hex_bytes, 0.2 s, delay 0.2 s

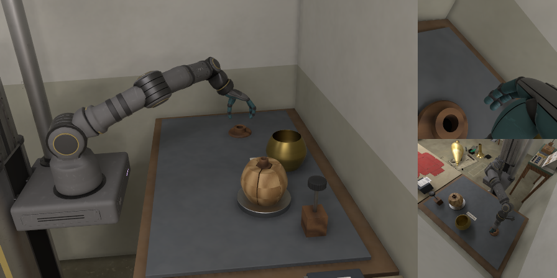R 83 602 1337, 0 100 0, 100 0 4, 62, tips 13 2 104, 18 76 105, 3 77 105. Base. Camera 694, -2 46 89, 100 5 0

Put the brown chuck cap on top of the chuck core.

8148028437F97FC7F53BE800800800800800800800800800800800800
